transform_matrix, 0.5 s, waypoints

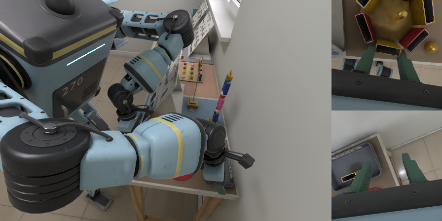R 671 -98 112, 43 4 -90, 8 -100 -1, 56. L 331 -19 57, 23 3 -97, 14 -99 0, 41. Base. Camera 571 -389 614, -24 69 -68, 93 37 5
right matrix: 0.899 0.084 0.430 0.671 0.073 -0.996 0.042 -0.098 0.432 -0.006 -0.902 0.112; gripper: 0.056
left matrix: 0.964 0.136 0.227 0.331 0.132 -0.991 0.031 -0.019 0.229 0.000 -0.973 0.057; gripper: 0.041
base: 0.000 0.000 0.000

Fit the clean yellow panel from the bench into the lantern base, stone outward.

left matrix: 0.964 0.137 0.226 0.331 0.133 -0.991 0.031 -0.019 0.229 0.000 -0.974 0.058; gripper: 0.052
